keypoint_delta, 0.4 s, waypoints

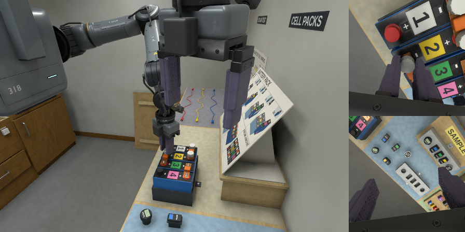R 34 110 249, 3 100 5, 73 1 -69, 94. L -36 432 579, 0 100 0, 68 0 -74, 22. Base. Camera 563, -1 45 89, 100 2 0

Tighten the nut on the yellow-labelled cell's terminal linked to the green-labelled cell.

R500500500 L501500500465500496539500503 B500500500
